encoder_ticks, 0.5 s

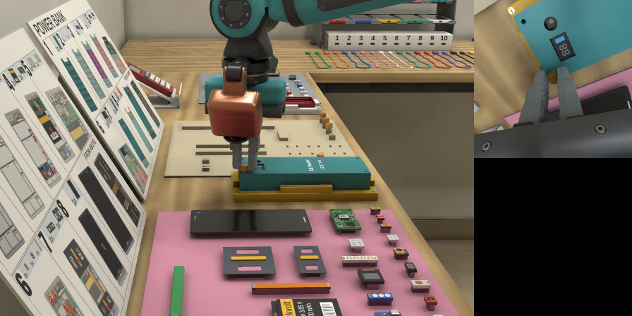R joints 12 14 91 0 75 -102, 781 -152 880, 0 0 -100, -100 0 0, 12. Camera 605 818 1208, 18 -93 -31, -98 -19 1
2183,2211,3078,2047,2899,886,12

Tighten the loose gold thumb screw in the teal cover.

2184,2212,3078,2047,2900,1244,0
